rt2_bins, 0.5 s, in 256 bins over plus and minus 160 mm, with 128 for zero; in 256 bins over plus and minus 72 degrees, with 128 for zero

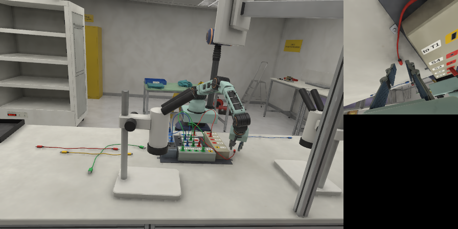R 535 152 43, -55 22 -81, -37 -93 0, 33. Base. Camera 1693 -372 606, -95 10 -31, 8 99 8

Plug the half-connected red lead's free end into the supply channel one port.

0 122 130 113 128 128 128 193 128 128 128
